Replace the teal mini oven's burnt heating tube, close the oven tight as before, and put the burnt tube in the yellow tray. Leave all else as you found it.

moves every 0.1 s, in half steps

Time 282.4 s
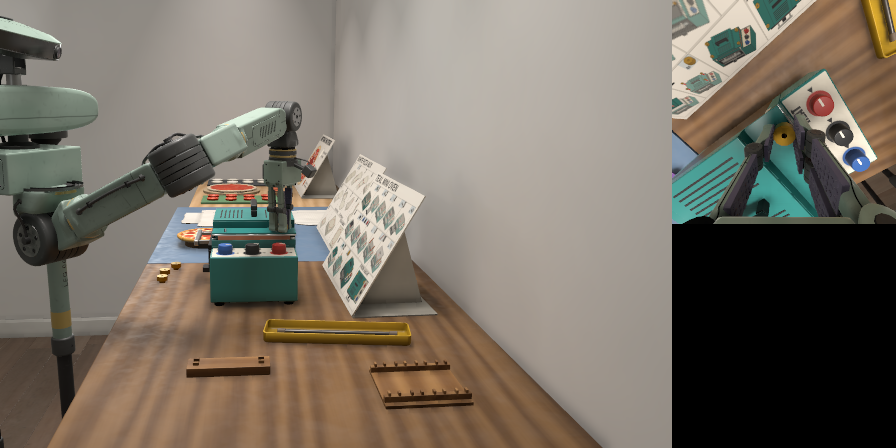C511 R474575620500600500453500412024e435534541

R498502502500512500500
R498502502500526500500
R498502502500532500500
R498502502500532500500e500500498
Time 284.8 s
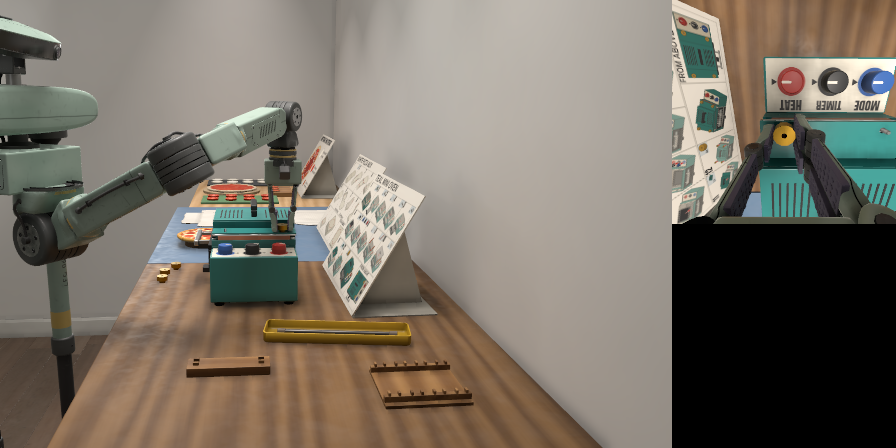C511 R474575620500600500401500487024e435533541

R500500500500496500500
hold
hold
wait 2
R500500502500506500500
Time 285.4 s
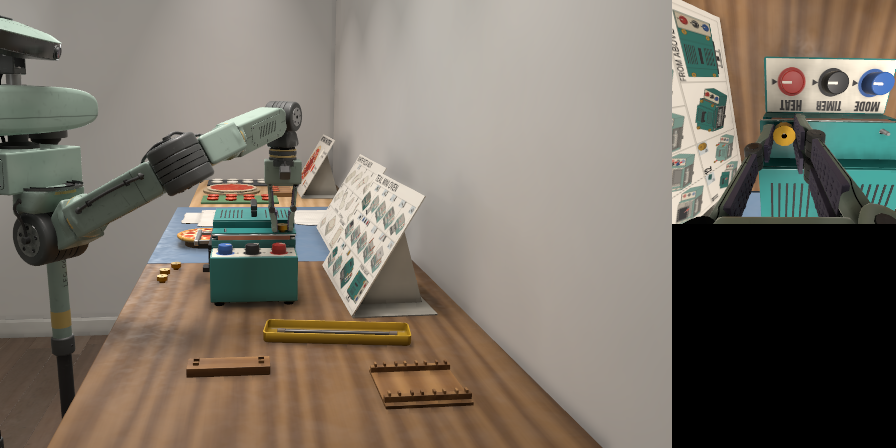C511 R474575620500600500401500485024e435533541

R500502502500512500500
R500502502500518500500
R500502502500518500500
R500502502500512500500
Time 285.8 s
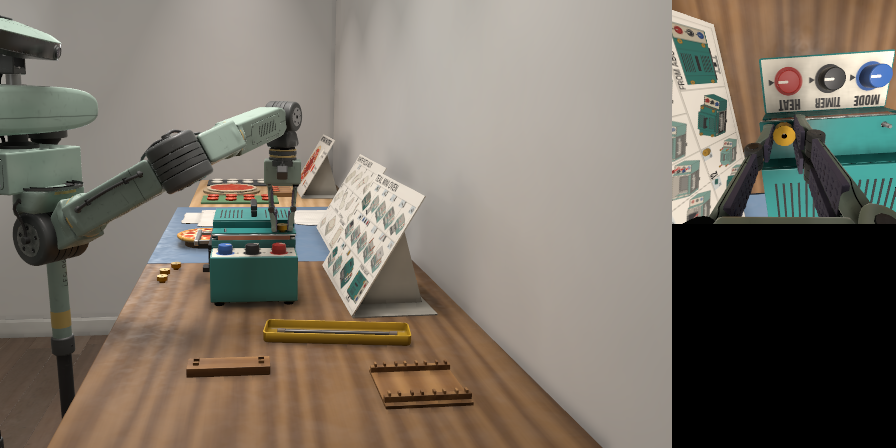C511 R474575620500600500400500494024e434532541

hold
hold
R500500500500500500500
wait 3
R500500502500500500514
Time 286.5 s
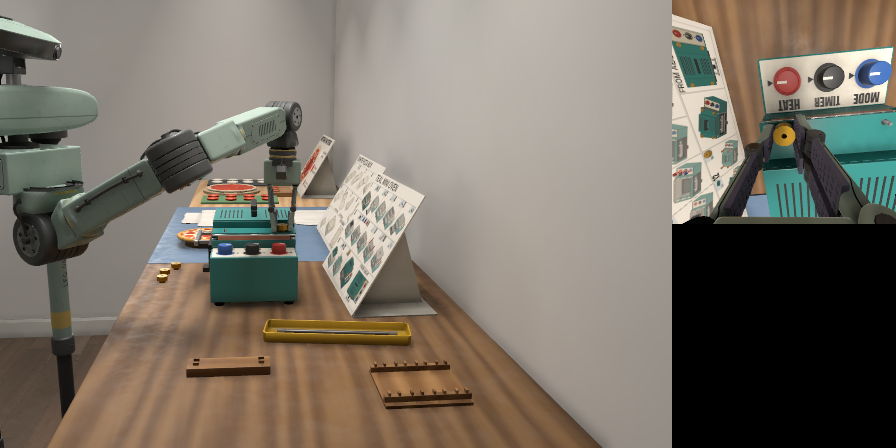C511 R474575620500600499400500496024e434532541

hold
hold
hold
hold
